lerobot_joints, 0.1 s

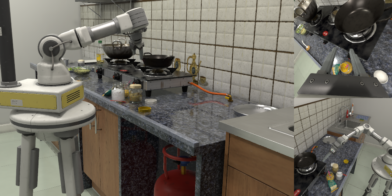R joints 66 71 81 91 93 -35 57, 691 -172 1067, 73 13 -67, -25 -86 -44, 44. Torso joints 346. Camera -1201 -684 1276, 95 23 -23, 24 -97 1
{"j1.pos": 66.3, "j2.pos": 71.4, "j3.pos": 81.2, "j4.pos": 91.3, "j5.pos": 93.2, "j6.pos": -35.1, "j7.pos": 57.5, "grip.pos": 55, "t1.pos": 346.1}

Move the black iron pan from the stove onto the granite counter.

{"j1.pos": 65.2, "j2.pos": 68.6, "j3.pos": 84.4, "j4.pos": 87.5, "j5.pos": 97.3, "j6.pos": -39.2, "j7.pos": 44.1, "grip.pos": 55, "t1.pos": 346.0}
